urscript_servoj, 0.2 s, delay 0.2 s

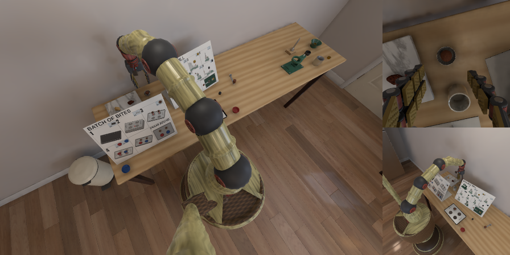R joints -12 50 14 57 0 59 20, 789 159 139, 0 -1 -100, -14 -99 1, 66. Torso joints 262. Base. Camera 35 167 930, 36 -18 -91, -44 -90 0
servoj([-0.2079, 0.8806, 0.2370, 0.9865, -0.0051, 1.0358, 0.3473])
rq_move(127)
set_torso([0.262])
set_base([0.000, 0.000, 0.0000])

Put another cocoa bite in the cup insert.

servoj([-0.2067, 0.9236, 0.2681, 0.9837, -0.0043, 0.9558, 0.3451])
set_base([0.000, 0.000, -0.0001])
